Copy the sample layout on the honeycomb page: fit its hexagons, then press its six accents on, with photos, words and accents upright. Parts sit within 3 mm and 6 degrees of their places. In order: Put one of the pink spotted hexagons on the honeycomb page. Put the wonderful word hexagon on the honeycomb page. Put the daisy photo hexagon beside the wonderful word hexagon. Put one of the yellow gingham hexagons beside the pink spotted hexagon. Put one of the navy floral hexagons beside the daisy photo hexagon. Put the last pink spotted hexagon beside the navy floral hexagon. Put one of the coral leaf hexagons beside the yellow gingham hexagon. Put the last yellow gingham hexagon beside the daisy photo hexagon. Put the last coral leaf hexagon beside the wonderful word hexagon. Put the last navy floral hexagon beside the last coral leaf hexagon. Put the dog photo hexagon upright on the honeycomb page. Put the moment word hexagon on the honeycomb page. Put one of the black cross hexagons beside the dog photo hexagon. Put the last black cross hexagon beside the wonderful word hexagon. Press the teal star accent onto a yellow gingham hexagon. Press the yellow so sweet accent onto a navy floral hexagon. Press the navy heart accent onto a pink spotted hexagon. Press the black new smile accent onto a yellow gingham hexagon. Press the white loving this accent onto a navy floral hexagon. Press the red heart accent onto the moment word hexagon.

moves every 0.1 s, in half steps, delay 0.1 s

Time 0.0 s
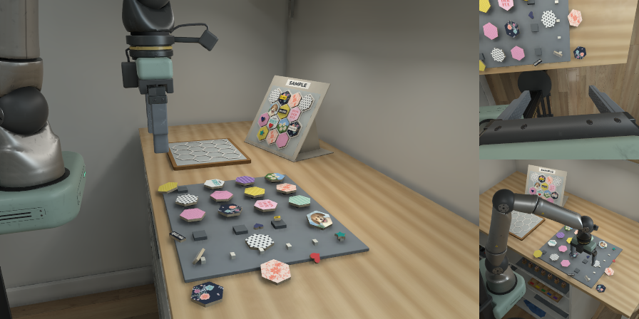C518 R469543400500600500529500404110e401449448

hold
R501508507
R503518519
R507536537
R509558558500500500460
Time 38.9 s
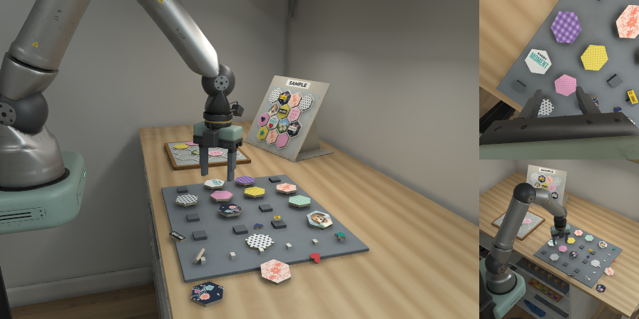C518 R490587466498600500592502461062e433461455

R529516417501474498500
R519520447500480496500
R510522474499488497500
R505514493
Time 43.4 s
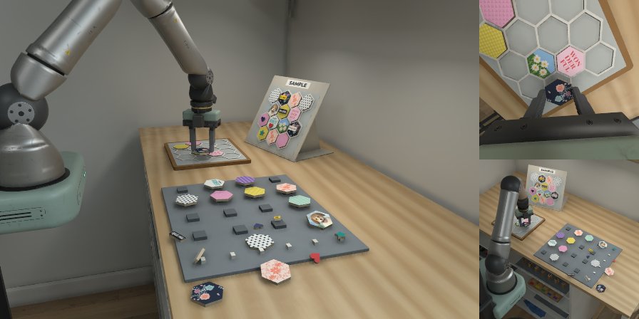C518 R472594547499600500597500478049e433471497

hold
hold
R500504500
R500510500
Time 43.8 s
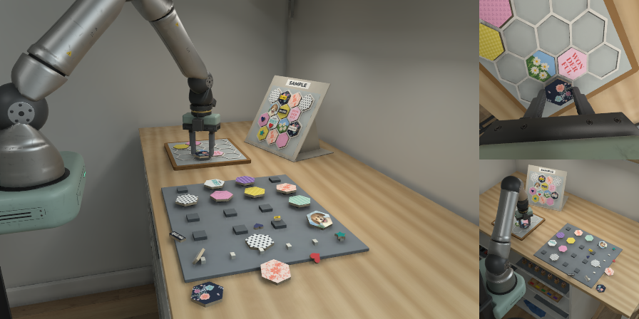C518 R471596548500600500597500478049e434472497

R500510500
R500508500
R500508500
hold
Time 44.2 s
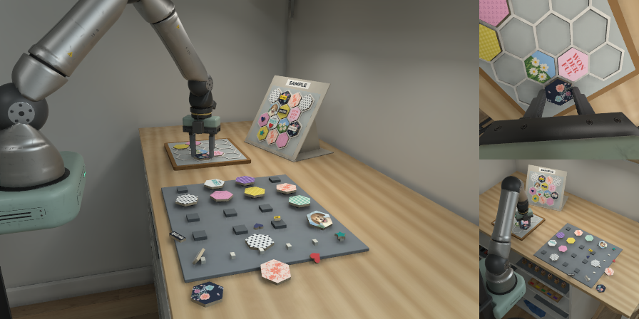C518 R471598548500600500597500478049e435473498

R500502500
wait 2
R500500500500500500510
R500500500500500500507
hold
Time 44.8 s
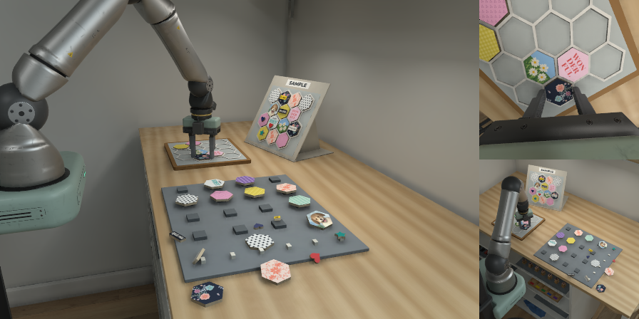C518 R471599548500600500597500478060e435473498

hold
hold
hold
R501482498
R502462490500502500500
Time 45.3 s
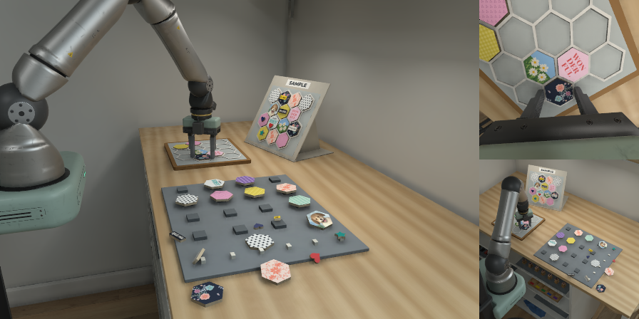C518 R471598548500600500597500478056e435473498

R508450458500516500500
R519452421500530500506
R527466395500542500500
R528484382500550500500
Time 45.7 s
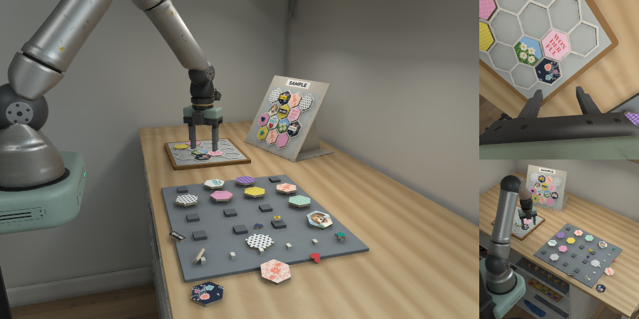C518 R475588535500600501593500462062e431466491

R530496376500552500500
R531500375499552502500
R530500376497552501500
R531500375498554499500
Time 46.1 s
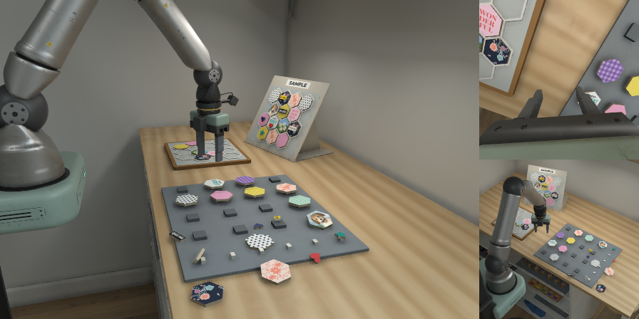C518 R481587508500600500570501429062e429461479

R528502376500552500500
R530504378500552500500
R525510394500552500500
R519516415500550500500
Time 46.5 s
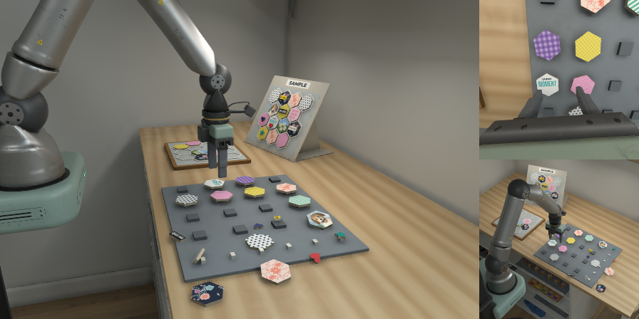C518 R488588480500600501535500406062e430460470

R513520445498538499500
R507522473498524499500
R502514490
R501504496500502500500
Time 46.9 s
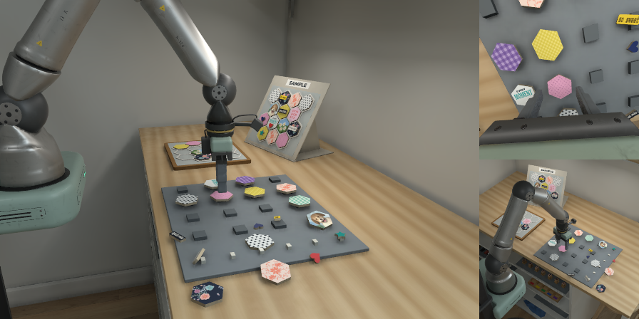C518 R491592470500600500511500401062e434462467

hold
R499500502
hold
hold
R500512500
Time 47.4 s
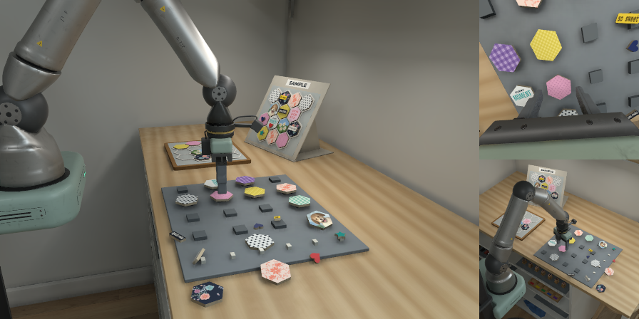C518 R491592470500600500510500401062e434463467

R500522500
R500522500
R500518500
R500514500
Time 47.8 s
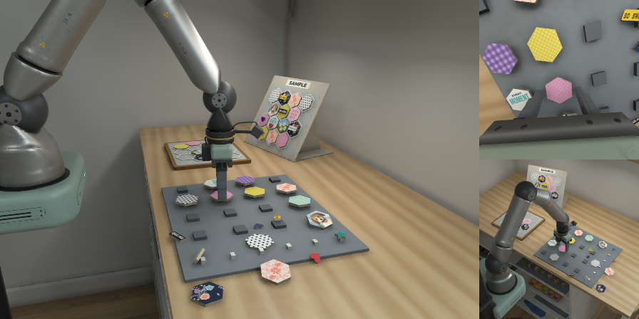C518 R491596470500600500511500401062e436464467

R500508500
hold
hold
R500500500500500500489
hold
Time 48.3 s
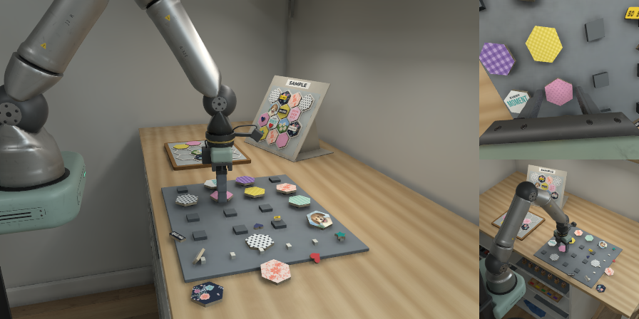C518 R491598470500600500511500401062e438465467

hold
hold
R500500500500500500491
hold
